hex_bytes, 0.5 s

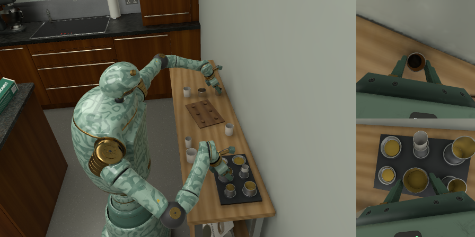R 158 976 830, 42 89 19, 42 0 -91, 69. L 209 993 1557, 43 90 11, 24 0 -97, 46. Base. Camera 1028, -4 62 79, 100 6 0

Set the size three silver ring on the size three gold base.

8387FF79A80080080060284D80D764800800800B10800800800
